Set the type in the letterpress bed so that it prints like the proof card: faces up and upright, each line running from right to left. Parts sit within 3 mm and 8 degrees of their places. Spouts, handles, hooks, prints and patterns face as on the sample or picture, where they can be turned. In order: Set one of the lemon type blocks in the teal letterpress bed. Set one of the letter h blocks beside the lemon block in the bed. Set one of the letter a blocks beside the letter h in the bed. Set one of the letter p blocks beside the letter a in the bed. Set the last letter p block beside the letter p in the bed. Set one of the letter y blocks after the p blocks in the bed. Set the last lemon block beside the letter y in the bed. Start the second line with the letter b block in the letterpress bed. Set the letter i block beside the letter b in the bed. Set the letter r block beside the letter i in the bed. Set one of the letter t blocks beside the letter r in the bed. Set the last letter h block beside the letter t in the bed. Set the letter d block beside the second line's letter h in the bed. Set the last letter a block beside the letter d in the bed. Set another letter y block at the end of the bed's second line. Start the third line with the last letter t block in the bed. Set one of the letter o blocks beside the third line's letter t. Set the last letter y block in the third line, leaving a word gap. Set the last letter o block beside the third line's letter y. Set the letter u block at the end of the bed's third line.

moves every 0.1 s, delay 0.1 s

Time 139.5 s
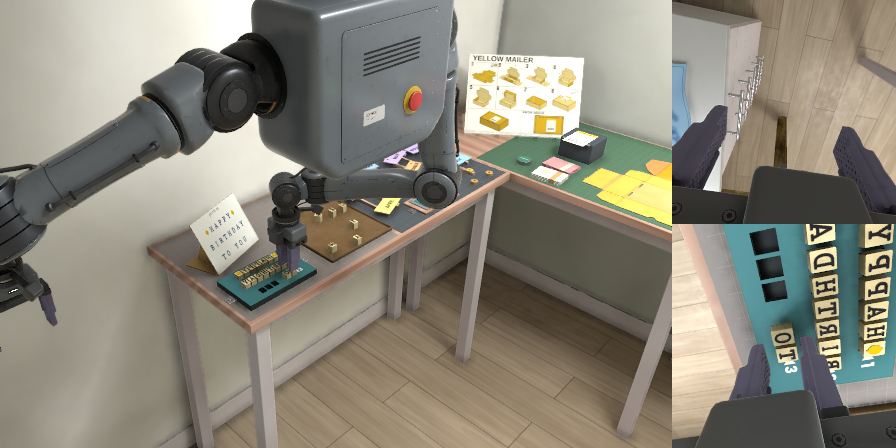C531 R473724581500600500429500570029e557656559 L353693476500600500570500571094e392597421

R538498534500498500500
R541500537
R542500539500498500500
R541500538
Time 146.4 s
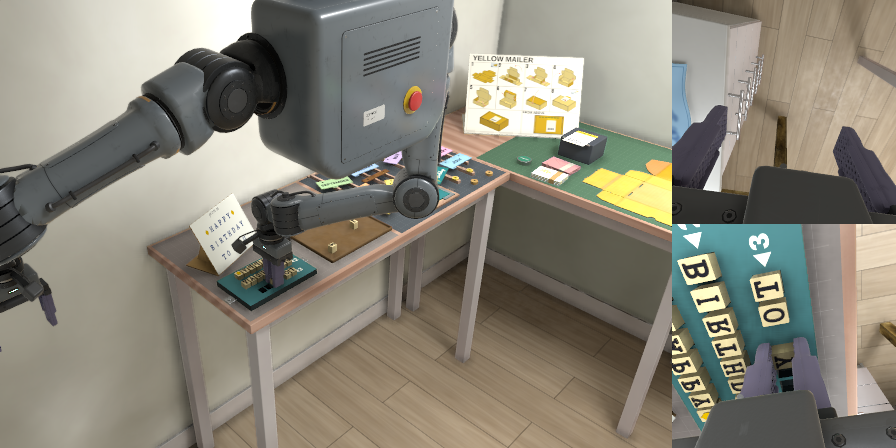C531 R460732568500600500570500429029e542657550 L353694476500600500570500571094e392597421

hold
R499494500
R500488501
R502484507500499500500
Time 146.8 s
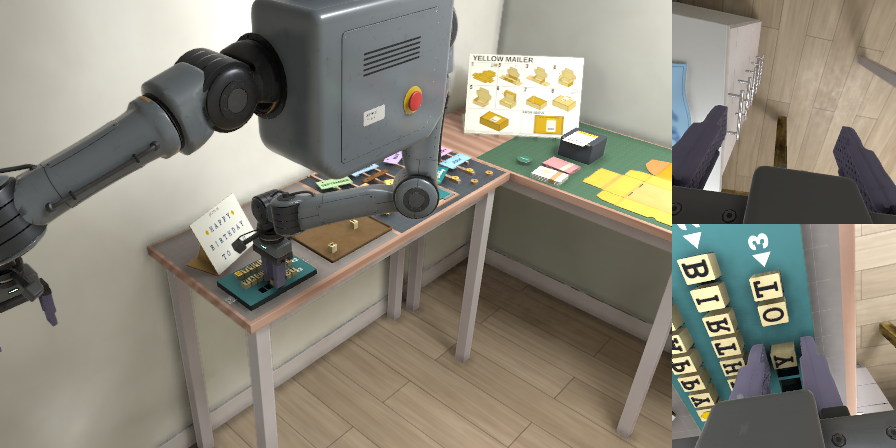C531 R460730568500600500570500429029e542657552 L353693476500600500570500571094e392597421

R505483514500497500500
R509487529500494500500
R514494542500492500500
R518499551499491500500
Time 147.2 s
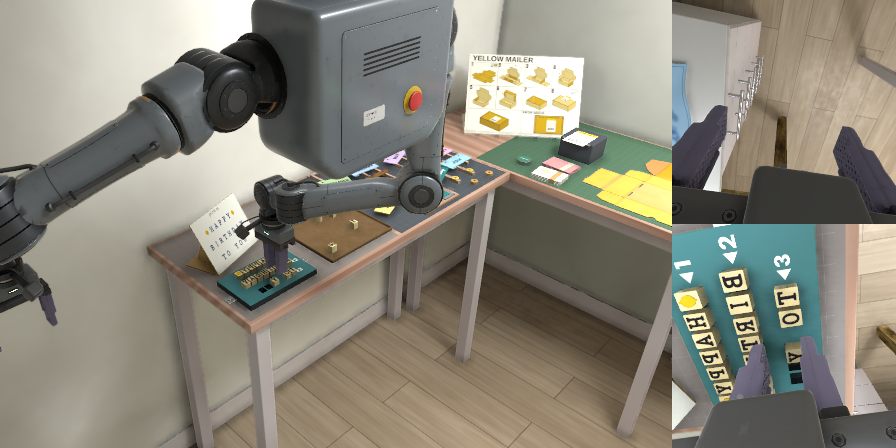C531 R463724578500600501575500434029e546657557 L353693476500600500570500571094e392597421

R518500556500490500500
R519500558500490500500
R519500559500489500500
R519500558500489500500
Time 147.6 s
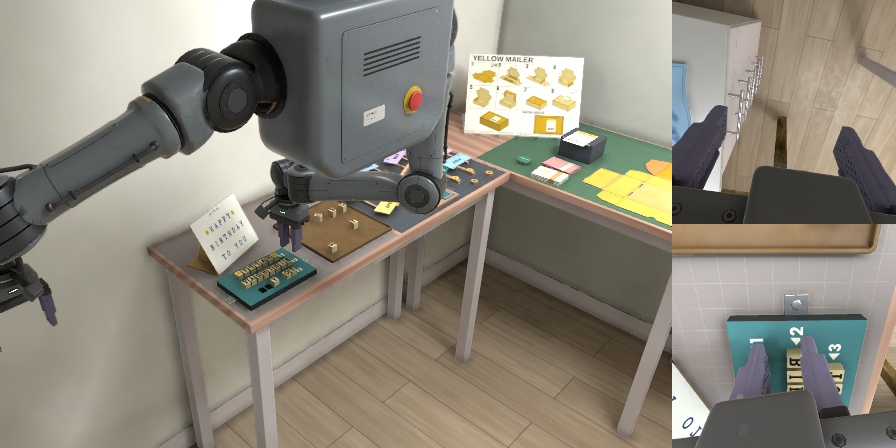C531 R471724603500600500584500446029e544657556 L353694476500600500570500571094e392597421

R519500558501490500500
R519500558501490500500
R519500557501490500500
R517502553501490500500
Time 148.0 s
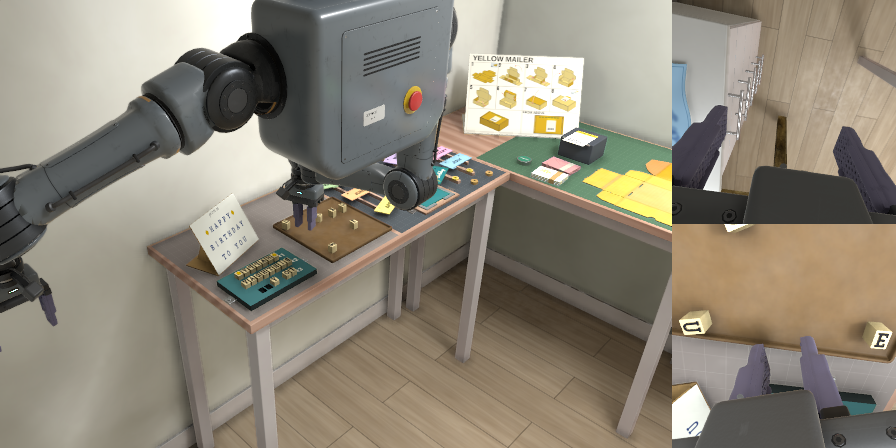C531 R479724628500600500592500460029e537657563 L353694476500600500570500571094e392597421

R515504545500492500500
R510505531500495499500
R506504518501497499500
R503503507501498500500
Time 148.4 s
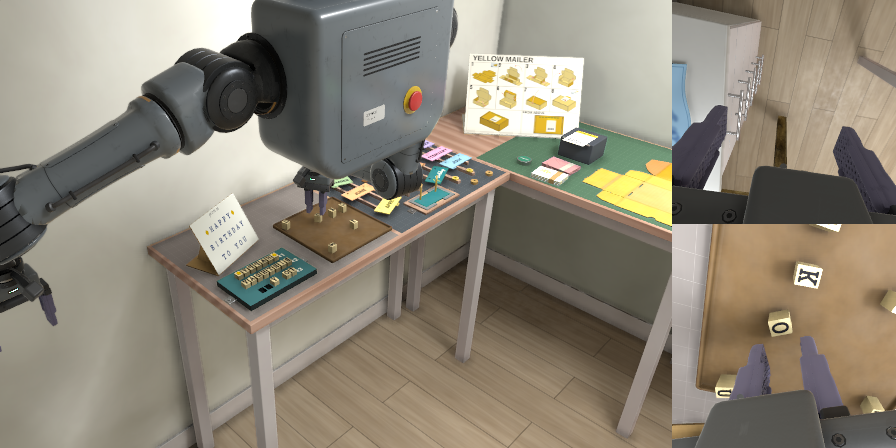C531 R485726646500600500596500471029e532656571 L353693476500600500570500571094e392597421

hold
R499500500
hold
hold
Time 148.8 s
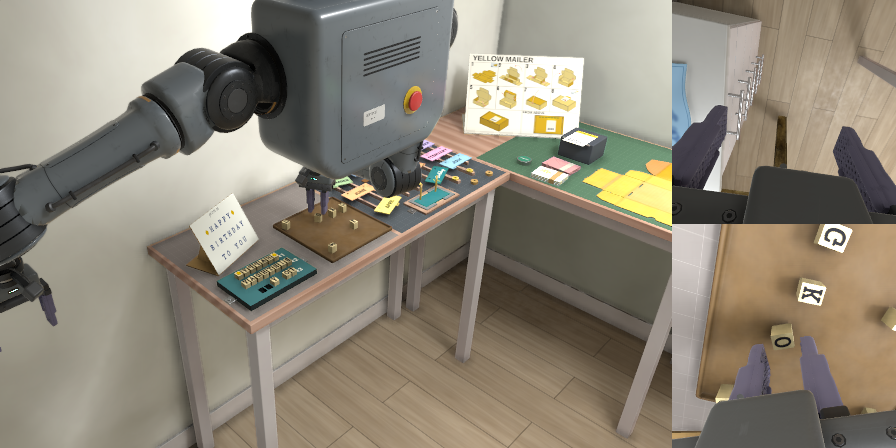C531 R485726647500600500596500472029e532656571 L353693476500600500570500571094e392597421

hold
R500506500
R500512500
R500514500
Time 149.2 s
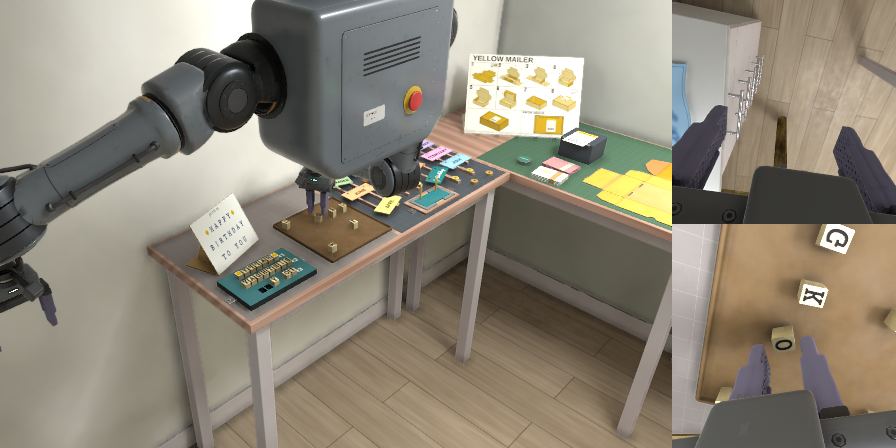C531 R485729647500600500596500471029e532656571 L353694476500600500570500571094e392597421

R500512500500500500471
R500507500
hold
hold
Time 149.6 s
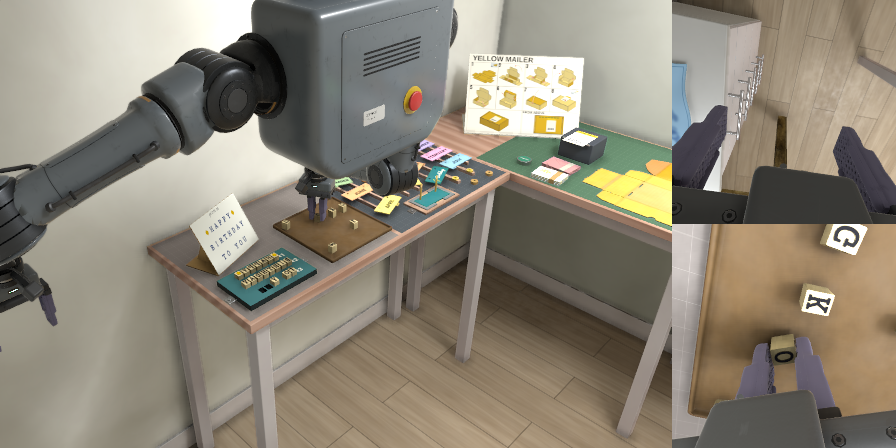C531 R485732647500600500596500471018e531656572 L353693476500600500570500571094e392597421

R500499500
R500493500
R500487500
R500481498500501500500
